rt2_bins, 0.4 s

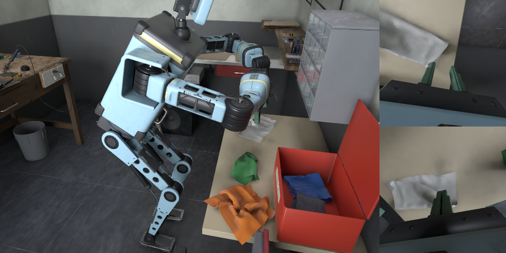R 482 3 83, 10 4 -99, -27 -96 -6, 2. L 521 223 75, 23 -11 -97, 19 98 -7, 36. Base. Camera 430 -1146 672, -19 85 -49, 97 22 0

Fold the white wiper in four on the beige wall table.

0 122 130 129 128 132 124 255 128 128 128 128 128 128 172 128 128 128
